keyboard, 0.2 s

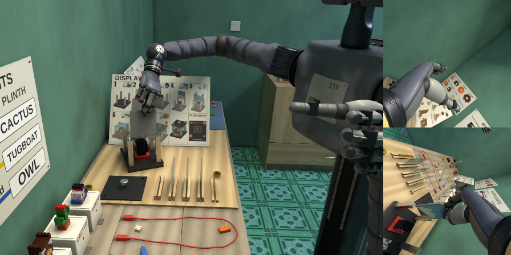R -152 378 994, -41 88 -23, 35 -8 -93, 0, tips 15 40 124, 23 53 125, 7 54 125, -10 43 56, -22 42 51. L 155 127 336, -98 -14 -12, -15 22 97, 96, tips 15 12 123, 21 -106 124, 4 -106 125, -13 -107 122, -28 -104 102. Base. Camera 608, 1 40 92, 100 -3 0

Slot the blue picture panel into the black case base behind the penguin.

R> d1 f2 q1
